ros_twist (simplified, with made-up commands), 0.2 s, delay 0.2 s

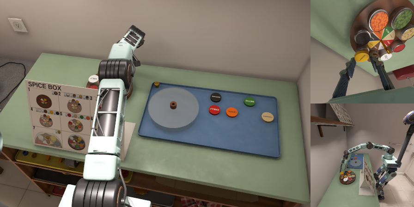R 758 237 95, 18 50 -85, -95 32 -1, 50. Base. Camera -153 -221 1043, 59 18 -79, 22 -97 -6

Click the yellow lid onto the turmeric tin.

twist: {linear: {x: -0.011, y: 0.022, z: -0.053}, angular: {x: 0.00, y: 0.00, z: 0.00}}
gripper: {position: 0.041}
cmd_vel: {linear: {x: 0.000, y: 0.000}, angular: {z: 0.00}}
